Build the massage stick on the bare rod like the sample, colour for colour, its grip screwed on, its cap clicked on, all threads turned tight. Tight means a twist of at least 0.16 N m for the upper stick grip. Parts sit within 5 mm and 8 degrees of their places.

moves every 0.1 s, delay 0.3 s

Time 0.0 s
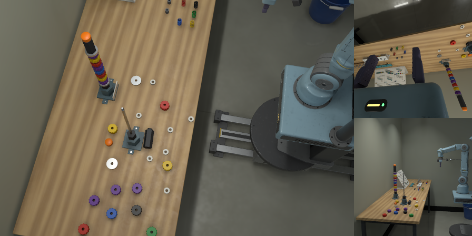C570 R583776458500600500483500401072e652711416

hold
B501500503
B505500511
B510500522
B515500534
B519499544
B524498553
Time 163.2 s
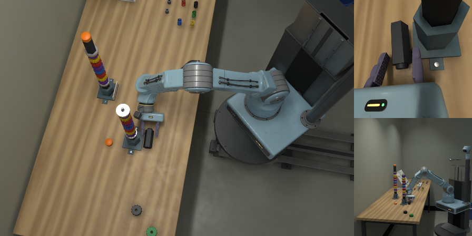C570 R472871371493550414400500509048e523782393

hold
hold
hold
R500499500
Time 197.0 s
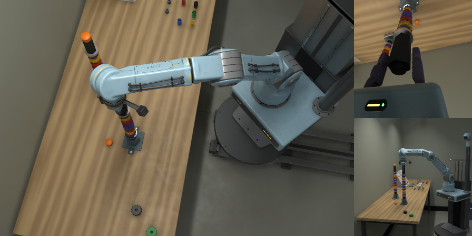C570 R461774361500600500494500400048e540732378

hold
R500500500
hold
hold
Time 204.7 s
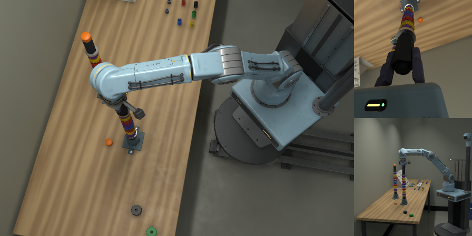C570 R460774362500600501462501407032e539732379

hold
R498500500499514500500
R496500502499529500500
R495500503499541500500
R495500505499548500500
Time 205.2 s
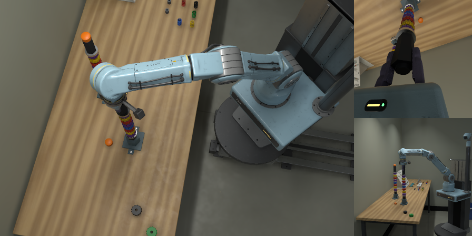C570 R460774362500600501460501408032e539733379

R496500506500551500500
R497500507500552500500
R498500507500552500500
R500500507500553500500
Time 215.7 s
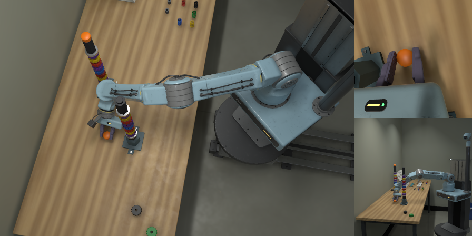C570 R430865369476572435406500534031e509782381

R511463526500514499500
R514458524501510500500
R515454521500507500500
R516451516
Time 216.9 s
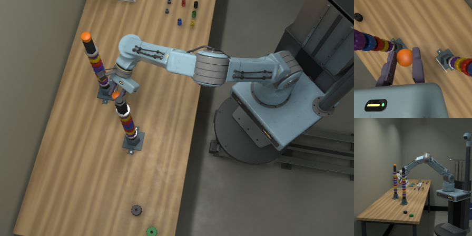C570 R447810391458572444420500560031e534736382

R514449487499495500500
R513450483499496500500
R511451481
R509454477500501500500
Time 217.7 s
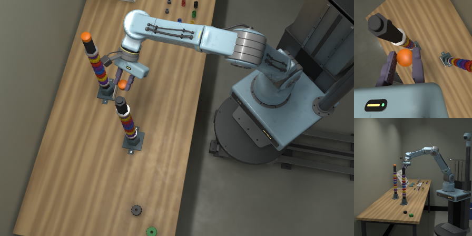C570 R458767379463572441415500553031e555719384

hold
hold
hold
R499501494
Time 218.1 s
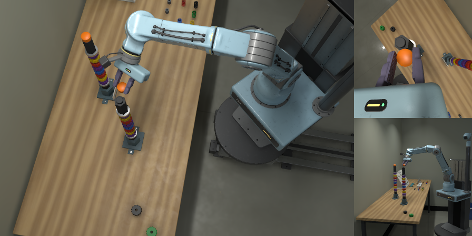C570 R459760374460572443418500557031e558718383

R497502488
R494503482
R493504480
R496507486
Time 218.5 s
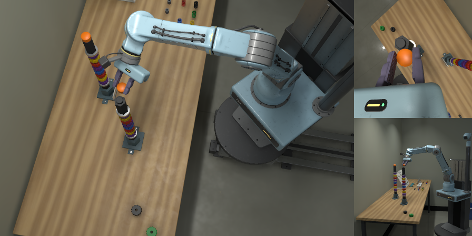C570 R458760372460572443418500557031e558718382

R499508494
R500507500
R500506500
hold
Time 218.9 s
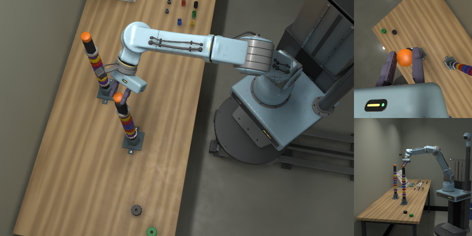C570 R456762366460572443418500557031e557720379

hold
hold
R500503500
R500505500
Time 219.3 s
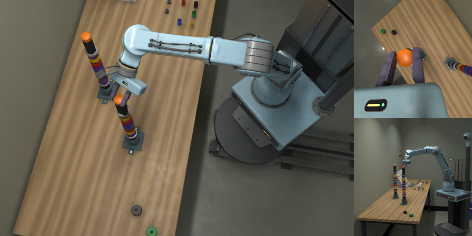C570 R456764366460572443418500557031e557720379

R500507500
R499510500
R499512500
R499512499
hold
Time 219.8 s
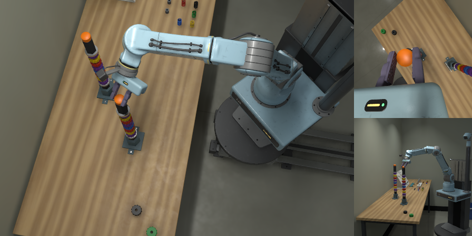C570 R457764366460571442418500557031e557720379

hold
R498508499
R498504499
R499500499
R500497499
R500496499
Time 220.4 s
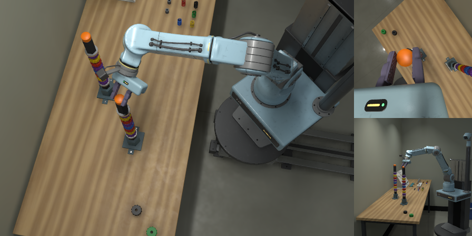C570 R457764366460571442418500557031e557720379

hold
hold
hold
R501499501
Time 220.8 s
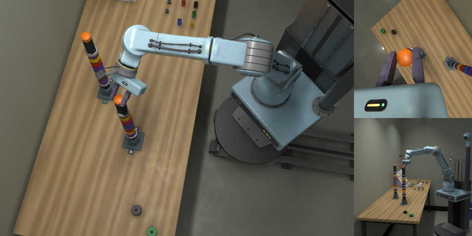C570 R456764365460572443418500557031e557720379

R501501501
R500502501
R500502500500500500515
hold
hold
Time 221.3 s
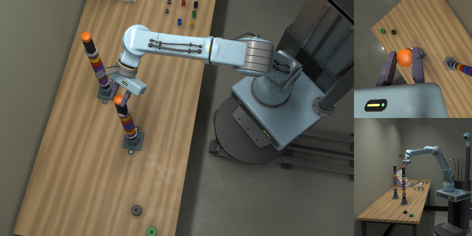C570 R456764366460572443418500557031e557720379

hold
hold
R499500501
R498498503
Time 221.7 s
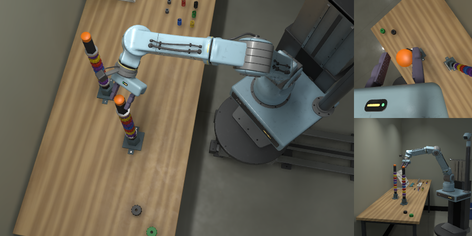C570 R456764366460572443418500557046e557720379

R502495508
R509493514
R519489526
R526486536e520484517
R530485541e522483519
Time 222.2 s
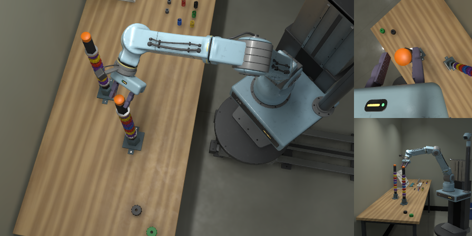C570 R457763368460572443418500557046e558719381

R528487538
R522490530
R514493521
R506497509
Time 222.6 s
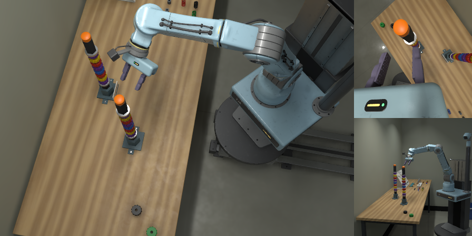C570 R468757383460572443418500557046e567712389

R502499503
hold
hold
hold
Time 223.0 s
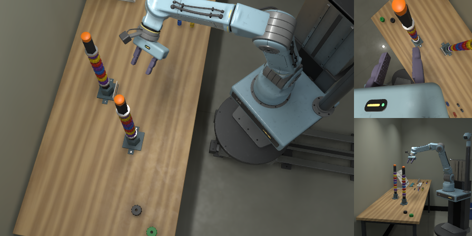C570 R473755391460572443418500557046e570710392

hold
hold
hold
hold
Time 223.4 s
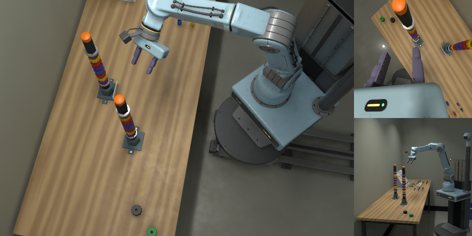C570 R473755391460572443418500557046e570710392

hold
hold
hold
hold
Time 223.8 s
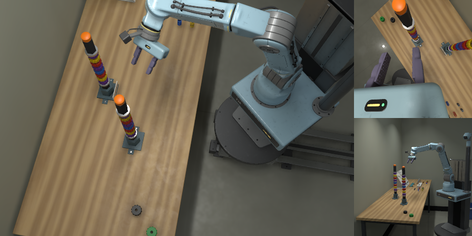C570 R473755391460572443418500557046e570710392

done
